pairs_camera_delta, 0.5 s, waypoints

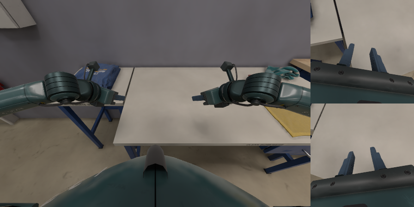R 193 -29 451, -30 3 95, 91 -29 30, 40. L -165 -31 455, 30 4 95, 90 31 -30, 40. Base. Head 0 46. Camera 1288, 0 -70 -72

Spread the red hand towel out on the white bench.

R: position x=+0 y=+0 z=+0 | L: position x=+0 y=+0 z=+0 | base forward=+3 left=-25 turn_left=+0.0 | head pan=-0.1 tilt=+0.0
